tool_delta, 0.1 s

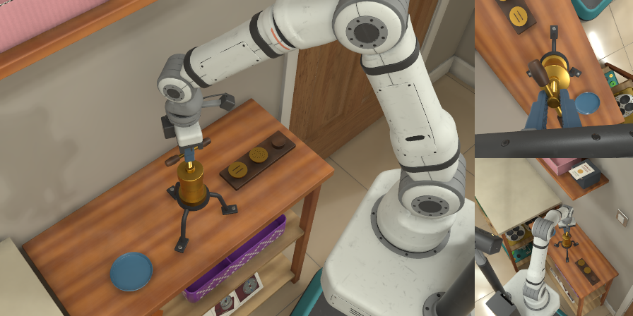R -100 949 705, -1 100 0, 27 0 -96, 16. Base. Camera 1221, 0 81 59, 100 -1 0

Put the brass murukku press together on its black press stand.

R502500500500500502522 B500500500
